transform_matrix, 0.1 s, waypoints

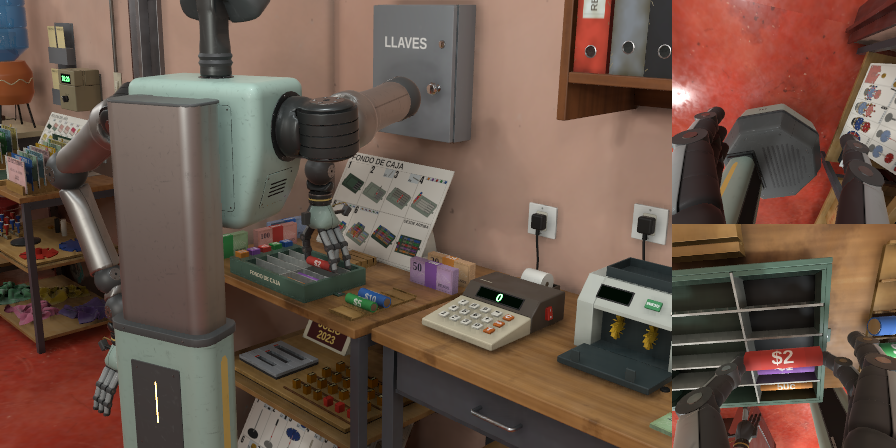R 499 23 880, -1 -1 -100, -35 -94 1, 81, tips 0 -51 145, 23 78 145, 0 48 147, -23 78 145. L 134 371 573, 0 0 -100, 97 -25 0, 126, tips 0 76 145, 23 -74 147, 0 -74 147, -23 -74 147. Base. Camera -1241 -950 1518, 85 45 -26, 47 -88 0
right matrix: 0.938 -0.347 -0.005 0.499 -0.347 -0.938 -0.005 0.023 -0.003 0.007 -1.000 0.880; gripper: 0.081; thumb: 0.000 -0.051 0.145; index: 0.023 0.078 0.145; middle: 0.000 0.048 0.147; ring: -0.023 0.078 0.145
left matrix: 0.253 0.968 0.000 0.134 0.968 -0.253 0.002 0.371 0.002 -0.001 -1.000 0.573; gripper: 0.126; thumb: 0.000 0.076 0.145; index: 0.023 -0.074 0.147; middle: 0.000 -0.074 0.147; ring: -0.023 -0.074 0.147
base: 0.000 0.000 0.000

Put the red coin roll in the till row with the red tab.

right matrix: 0.935 -0.355 -0.007 0.499 -0.356 -0.935 -0.005 0.022 -0.005 0.007 -1.000 0.870; gripper: 0.067; thumb: 0.000 -0.018 0.140; index: 0.023 0.078 0.144; middle: 0.000 0.000 0.134
left matrix: 0.257 0.966 0.002 0.134 0.966 -0.257 0.000 0.371 0.001 0.002 -1.000 0.573
